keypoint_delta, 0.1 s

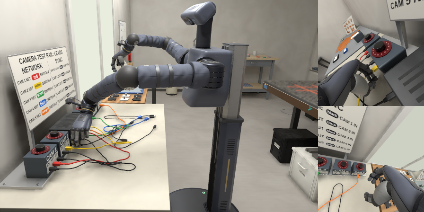R -259 248 1485, -3 100 -6, -86 0 51, 33, tips 15 23 124, 24 71 125, 7 71 125, -10 40 66, -21 39 60. L -360 494 952, -8 100 -6, 9 7 99, 7, tips 16 -38 123, 23 -61 125, 6 -59 124, -10 -43 56, -22 -42 51. Base. Camera 544, 0 31 95, 100 -1 0

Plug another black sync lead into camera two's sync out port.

R500499499505500498497500503t500500500i499500500m500500500r500500500l501499499 L489502499498500495499501507t502477490i498512495m499513493r500500500l501501500 B500500500
